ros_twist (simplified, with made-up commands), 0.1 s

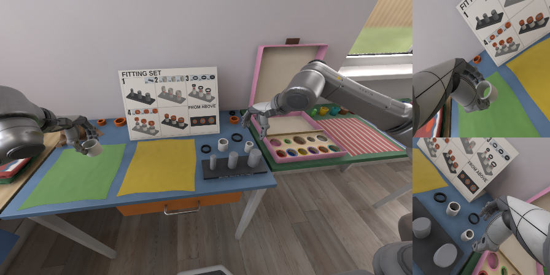R 560 -255 868, 0 0 -100, 95 30 0, 68, tips 12 11 134, 26 96 135, 6 93 135, -11 44 71. L 560 336 877, 0 0 -100, -100 0 0, 41, tips 14 -21 134, 26 -79 135, 7 -77 135, -11 -47 60. Base. Head -8 42. Camera 137 -11 1244, 73 -10 -67, -14 -99 0

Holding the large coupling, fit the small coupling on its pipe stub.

right_twist: {linear: {x: 0.006, y: -0.004, z: -0.062}, angular: {x: -0.07, y: -0.07, z: 0.43}}
right_gripper: {position: 0.060}
right_thumb: {thumb_x: 0.005, thumb_y: 0.023, thumb_z: -0.001}
right_index: {index_x: 0.000, index_y: 0.000, index_z: 0.000}
right_middle: {middle_x: 0.000, middle_y: -0.016, middle_z: 0.000}
right_ring: {ring_x: 0.000, ring_y: 0.000, ring_z: 0.000}
left_twist: {linear: {x: 0.000, y: 0.000, z: 0.000}, angular: {x: 0.00, y: 0.00, z: 0.00}}
left_gripper: {position: 0.026}
left_thumb: {thumb_x: 0.000, thumb_y: 0.000, thumb_z: 0.000}
left_index: {index_x: 0.000, index_y: 0.000, index_z: 0.000}
left_middle: {middle_x: 0.000, middle_y: 0.000, middle_z: 0.000}
left_ring: {ring_x: 0.000, ring_y: 0.000, ring_z: 0.000}
cmd_vel: {linear: {x: 0.000, y: 0.000}, angular: {z: 0.00}}
head: {pan: 0.00, tilt: 0.00}
